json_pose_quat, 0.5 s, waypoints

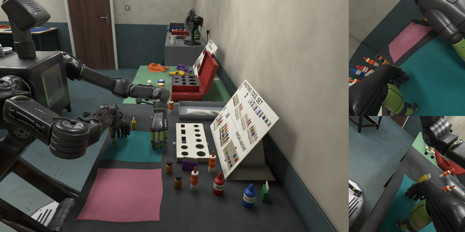R 336 12 20, 0 2 -100, 7 100 2, 62, tips 15 8 124, 21 85 126, 4 85 125, -13 87 121, -28 88 109. L 515 -3 20, 3 -3 -100, 6 100 -3, 62, tips 15 -8 125, 21 -85 126, 4 -86 125, -12 -86 122, -28 -88 110. Base. Camera 584 -949 620, 1 90 -44, 100 0 2
{"right": {"position": [0.336, 0.012, 0.020], "rotation": [0.002, 0.035, 0.999, 0.010], "gripper": 0.062, "thumb": [0.015, 0.008, 0.124], "index": [0.021, 0.085, 0.126], "middle": [0.004, 0.085, 0.125], "ring": [-0.013, 0.087, 0.121], "little": [-0.028, 0.088, 0.109]}, "left": {"position": [0.515, -0.003, 0.020], "rotation": [0.014, 0.031, 0.999, -0.014], "gripper": 0.062, "thumb": [0.015, -0.008, 0.125], "index": [0.021, -0.085, 0.126], "middle": [0.004, -0.086, 0.125], "ring": [-0.012, -0.086, 0.122], "little": [-0.028, -0.088, 0.110]}, "base": [0.000, 0.000, 0.000]}

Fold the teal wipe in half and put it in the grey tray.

{"right": {"position": [0.336, 0.013, 0.015], "ring": [-0.013, 0.086, 0.121]}, "left": {"position": [0.515, -0.004, 0.015], "gripper": 0.063, "middle": [0.004, -0.085, 0.125]}}
